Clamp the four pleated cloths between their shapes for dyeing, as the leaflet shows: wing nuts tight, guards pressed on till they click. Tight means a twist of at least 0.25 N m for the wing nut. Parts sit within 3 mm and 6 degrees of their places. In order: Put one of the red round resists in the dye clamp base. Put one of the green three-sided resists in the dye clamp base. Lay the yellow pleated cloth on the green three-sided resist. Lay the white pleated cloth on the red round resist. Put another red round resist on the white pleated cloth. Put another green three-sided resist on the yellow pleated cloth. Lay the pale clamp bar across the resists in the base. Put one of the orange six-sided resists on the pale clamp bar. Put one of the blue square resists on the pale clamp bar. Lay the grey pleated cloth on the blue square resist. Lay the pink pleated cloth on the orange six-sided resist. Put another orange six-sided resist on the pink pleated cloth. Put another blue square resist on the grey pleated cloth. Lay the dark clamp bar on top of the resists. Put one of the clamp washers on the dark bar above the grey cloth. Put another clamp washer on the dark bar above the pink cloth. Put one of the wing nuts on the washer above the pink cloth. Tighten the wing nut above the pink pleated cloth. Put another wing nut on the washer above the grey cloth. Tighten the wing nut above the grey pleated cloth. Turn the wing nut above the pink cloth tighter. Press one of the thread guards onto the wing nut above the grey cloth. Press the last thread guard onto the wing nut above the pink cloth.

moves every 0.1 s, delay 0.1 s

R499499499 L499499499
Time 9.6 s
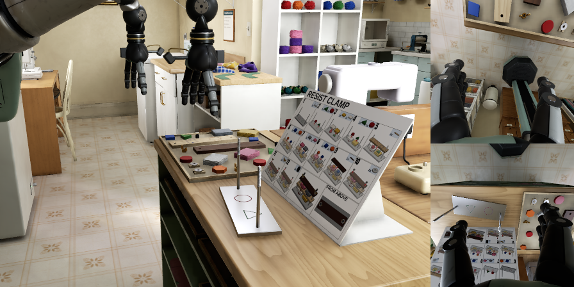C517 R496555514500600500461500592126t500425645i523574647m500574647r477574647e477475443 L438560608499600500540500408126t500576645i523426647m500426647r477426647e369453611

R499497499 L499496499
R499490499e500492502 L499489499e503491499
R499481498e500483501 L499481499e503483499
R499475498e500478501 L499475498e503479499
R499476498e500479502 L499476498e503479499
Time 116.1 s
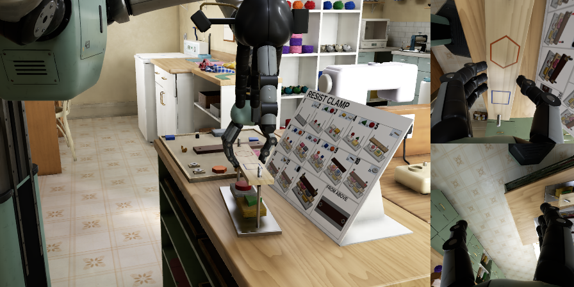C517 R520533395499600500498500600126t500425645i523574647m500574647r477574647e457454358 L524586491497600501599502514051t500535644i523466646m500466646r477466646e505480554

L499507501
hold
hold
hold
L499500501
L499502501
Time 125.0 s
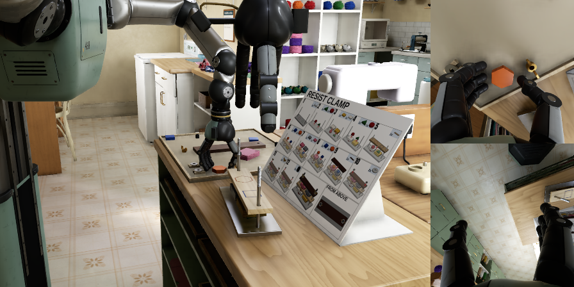C517 R520533395499600500498500600126t500425645i523574647m500574647r477574647e457454358 L507612556497600501592503460054t500537645i523465647m500465647r477466647e478498609

Lt500499500i500502500m500502500r500501500
Lt500495500i500505500m500505500r500505500
Lt500492500i500509500m500509500r500509500
Lt500489500i500511500m500511500r500510500
L499499500t500495500i500505500m500505500r500505500
Lt500495500i500505500m500505500r500504500
Lt500499500i500501500m500502500r500501500
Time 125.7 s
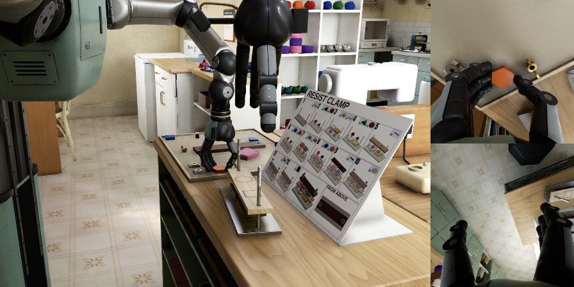C517 R520533395499600500498500600126t500425645i523574647m500574647r477574647e457454358 L507612556497600501592503461038t500528645i523475647m500473647r477476647e478498609

Lt500495499i500502499m500504499r500503499
Lt500492498i500503499m500506499r500504499
Lt500491498i500503499
Lt500490497i500504499m500508498r500504499
Lt500491498m500509498
Li500503499m500510497r500503499
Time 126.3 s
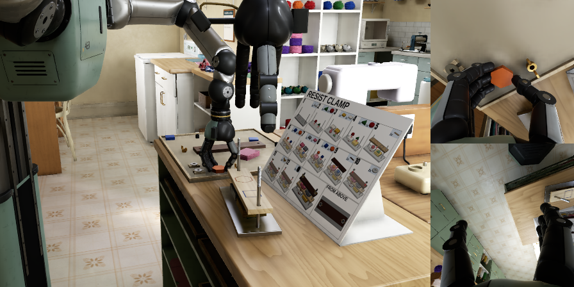C517 R520533395499600500498500600126t500425645i523574647m500574647r477574647e457454358 L507612556497600501592503461035t500525644i523479645m500472647r477481646e478498609

Li500502500m500511497
hold
hold
hold
L499492500
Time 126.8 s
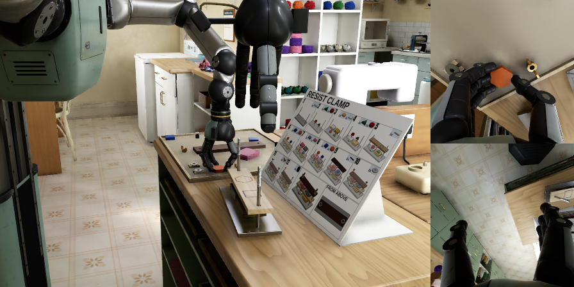C517 R520533395499600500498500600126t500425645i523574647m500574647r477574647e457454358 L507612556497600501592503461035t500525644i523481645m500472647r477482645e478498609

L499483500
L500469497500499500500
L500457493500498500500e498477501
L503448485500496500500e504471494
L506446476500493500500
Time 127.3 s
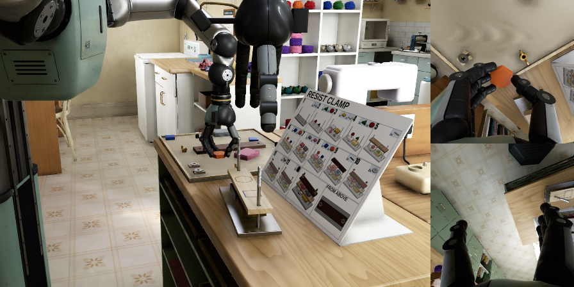C517 R520533395499600500498500600126t500425645i523574647m500574647r477574647e457453358 L508594553498600500593502464035t500525644i523481645m500472647r477482645e477489610

L509451467501491501500
L511455460501489501500e524468469
L512461455500487501500e525466462
L513466452500486500500e523465457
L514475448500484500500e525474452
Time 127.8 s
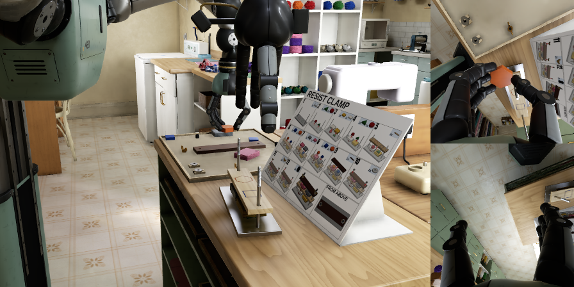C517 R520534395499600500498500600126t500425645i523574647m500574647r477574647e457454358 L514571531497600501599503485035t500525644i523481645m500472647r477482645e488472593

L515484446500483500500e526487451
L515496445500484500500e526500450
L514508448500485500500e524509452
L510528465499489500500e520521465
L504545483499495499500e515529481
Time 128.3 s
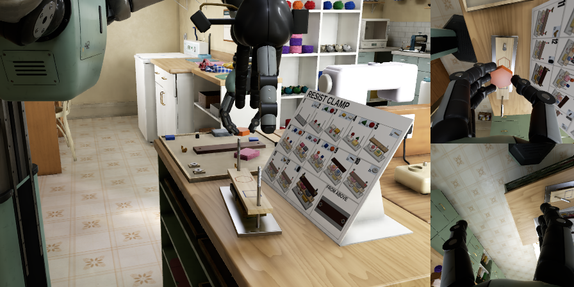C517 R520534394499600500498500600126t500425645i523574647m500574647r477574647e457454358 L522573504497600501599503513035t500525644i523481645m500472647r477482645e500472568

L500548497
L499540502
L499526502
L498516501e503517499
hold
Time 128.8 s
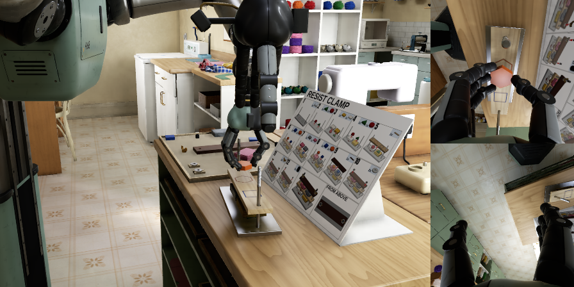C517 R520533395499600500498500600126t500425645i523574647m500574647r477574647e457454358 L522592503498600501599502514035t500525644i523481645m500472647r477482645e504485565

hold
L499500502
L499500502
Li500501500m500512497r500501500
hold
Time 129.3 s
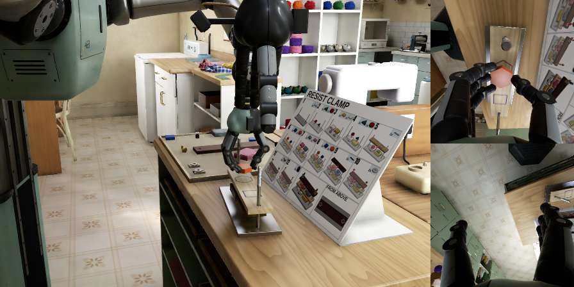C517 R520533395499600500498500600126t500425645i523574647m500574647r477574647e457454358 L522592503498600500599502514035t500525644i523482645m500472647r477483645e504485565

hold
L498499502
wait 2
Lt500494499
hold
L499502500500499500500i500499500
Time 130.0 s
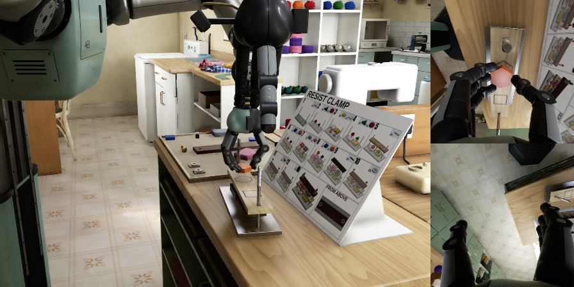C517 R520533395499600500498500600126t500425645i523574647m500574647r477574647e457454358 L522592503498600500599502514035t500525645i523482645m500472647r477483645e504485566

L500506500
L500510501m500510497r500499500
L500511501t500494498
L499510501
L499506501
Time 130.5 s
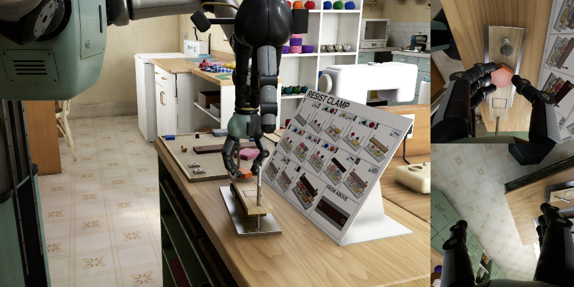C517 R520533395499600500498500600126t500425645i523574647m500574647r477574647e457454358 L522597503498600501599502515035t500526645i523481645m500473647r477482645e505489565

L499503501t500493498m500511497r500501500
Lt500492498i500501500
hold
hold
L498499501
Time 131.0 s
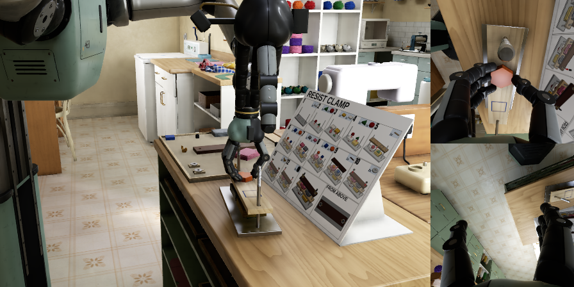C517 R520533395499600500498500600126t500425645i523574647m500574647r477574647e457454358 L522598503498600500599502514035t500526645i523482645m500473647r477483645e505489565

L498498501
L498499501500501500500
hold
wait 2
Lt500496499m500506499
Lt500499500m500501500
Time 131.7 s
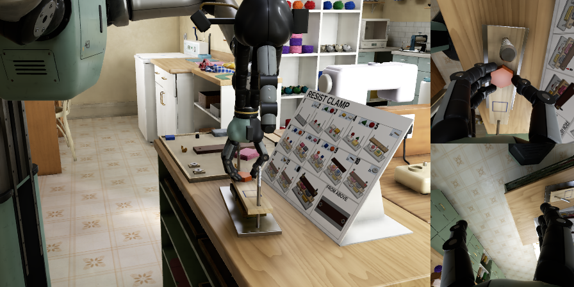C517 R520533395499600500498500600126t500425645i523574647m500574647r477574647e457454358 L522598503497600501599502514035t500526645i523482645m500473647r477483645e505489565

Lt500501500i500499500m500499500r500499500
Lt500501500
Lt500501500i500498500m500499500r500498500
Lt500502500i500498500r500498500
Lt500506499i500494500m500495499r500494500
Lt500509500i500488501m500492500r500487501
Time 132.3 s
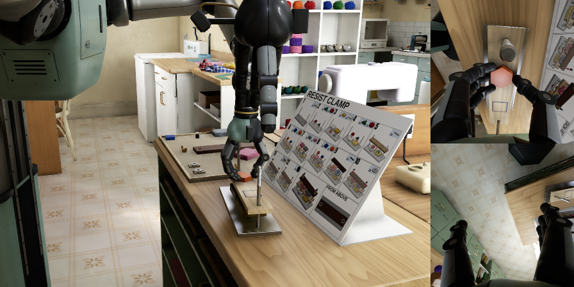C517 R520533395499600500498500600126t500425645i523574647m500574647r477574647e457454358 L522598503497600501599502514041t500529645i523479645m500470647r477480645e505489565

Lt500507500i500488501m500493500r500487501
Li500491501m500497500r500490501
Lm500501500
Li500497500
Lm500502500
Li500499500
